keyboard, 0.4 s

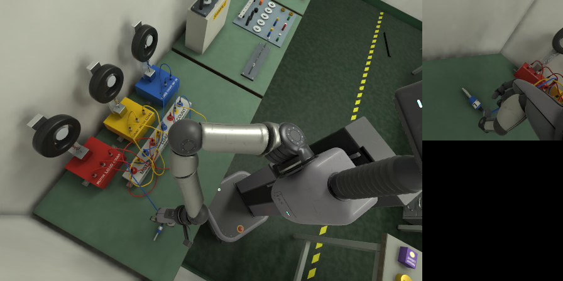R -42 856 -17, -13 96 -26, -96 -6 26, 14, tips 14 21 90, 14 58 92, 5 37 62, -9 34 56. Base. Camera 891, 16 92 36, 99 -17 0

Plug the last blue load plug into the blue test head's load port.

> d1 f2 w4 k8 e3 j1 x1
